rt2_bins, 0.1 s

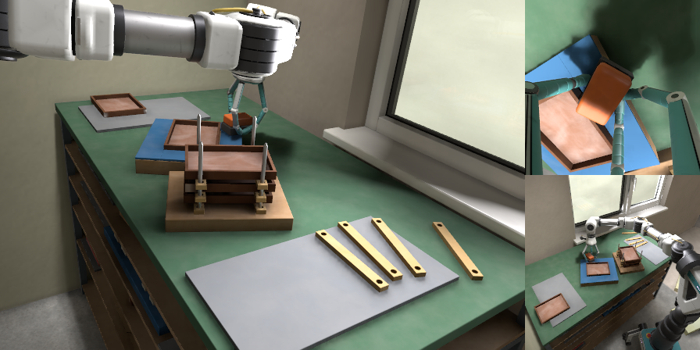R 549 -550 856, 4 11 -99, -83 -55 -9, 36, tips 0 -42 199, 5 15 194, -4 15 194. Base. Camera -606 -572 1290, 90 -4 -44, -1 -100 8

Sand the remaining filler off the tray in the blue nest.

0 133 135 127 128 128 128 225 128 128 128 128 128 128 128 128 128 128 128 128
